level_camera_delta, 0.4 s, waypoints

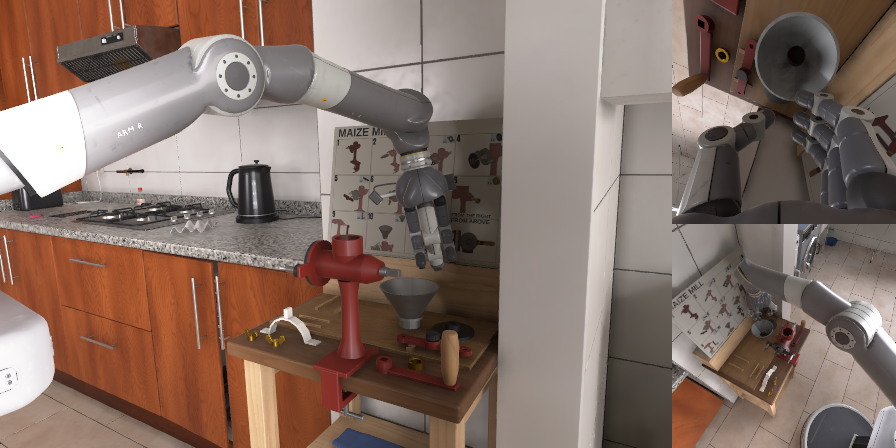R 185 233 898, 17 98 -12, 17 9 98, 24, tips 0 -24 175, 30 23 178, 0 23 178, -30 23 178. Base. Camera 389, -1 18 98, 100 4 0

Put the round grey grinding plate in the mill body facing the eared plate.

R437504537476454497501t500499501i500501501m500501501r500501501 B500500500
